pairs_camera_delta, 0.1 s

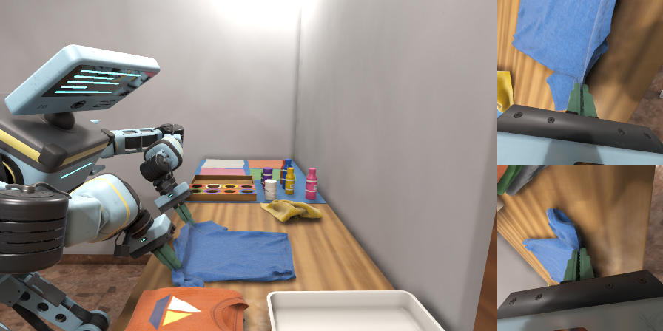R -181 242 810, 53 78 34, -85 49 19, 3. L -188 184 1072, 53 85 5, -85 53 -1, 2. Base. Camera 455, 2 -98 -22

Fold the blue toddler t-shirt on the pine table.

R: position x=-8 y=+8 z=+0 rotation rx=-0.2 ry=-0.2 rz=+1.0 grip=-3 | L: position x=-7 y=+7 z=+2 rotation rx=+0.3 ry=-0.2 rz=+1.0 grip=-2
